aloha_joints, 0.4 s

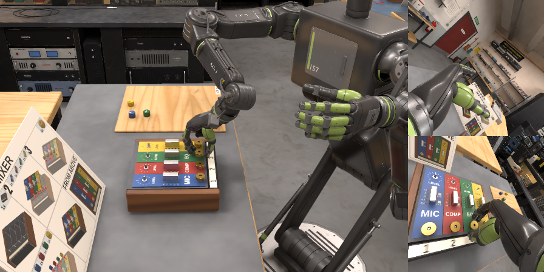R joints 95 14 -108 97 72 -103 146, 475 -88 94, 0 0 -100, 45 -89 0, 34, tips 16 22 124, 24 71 126, 6 70 125, -10 40 59, -22 40 52. L joints 22 27 19 138 43 -62 92, 469 256 419, 63 -77 9, -76 -64 -13, 96, tips 15 12 123, 21 -106 124, 4 -106 125, -13 -107 122, -28 -104 102. Torso joints 456. Base. Camera 1007 710 782, -47 -69 -55, -83 56 2
[0.380, 0.478, 0.336, 2.408, 0.750, -1.079, 1.597, 1.00, 0.015, 0.012, 0.123, 0.021, -0.106, 0.124, 0.004, -0.106, 0.125, -0.013, -0.107, 0.122, -0.028, -0.104, 0.102, 1.664, 0.244, -1.888, 1.694, 1.259, -1.800, 2.544, 0.35, 0.016, 0.022, 0.124, 0.024, 0.071, 0.126, 0.006, 0.070, 0.125, -0.010, 0.040, 0.059, -0.022, 0.040, 0.052, 0.456, 0.000, 0.000, 0.000]

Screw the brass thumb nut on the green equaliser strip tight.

[0.381, 0.478, 0.335, 2.409, 0.749, -1.080, 1.598, 1.00, 0.015, 0.012, 0.123, 0.021, -0.106, 0.124, 0.004, -0.106, 0.125, -0.013, -0.107, 0.122, -0.028, -0.104, 0.102, 1.685, 0.302, -1.909, 1.799, 1.167, -1.713, 2.397, 0.33, 0.015, 0.024, 0.124, 0.024, 0.070, 0.125, 0.006, 0.070, 0.125, -0.010, 0.040, 0.063, -0.021, 0.039, 0.058, 0.456, 0.000, 0.000, 0.000]
